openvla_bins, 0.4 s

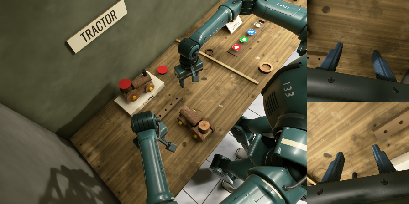R 160 -90 866, 16 49 86, -89 45 -9, 56. L 6 158 709, 15 48 87, -75 63 -22, 58. Base. Camera 827, -16 -48 -86

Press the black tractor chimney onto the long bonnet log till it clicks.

122 77 176 128 124 120 130 128 128 128 128 128 128 135 128 128 128
